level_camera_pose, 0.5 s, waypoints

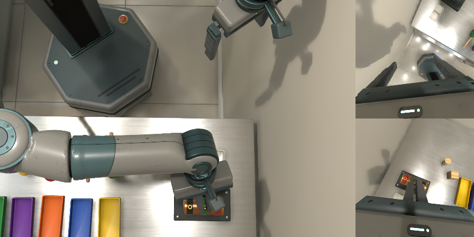R 68 847 -82, 12 87 -48, -97 0 -24, 7. L 128 683 301, 0 100 0, -82 0 -57, 128. Camera 963, 0 99 17, 100 0 0
R517712230512587452403500476007 L532671325500600500418500443128

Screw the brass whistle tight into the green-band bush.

R518712230490587451402500520000
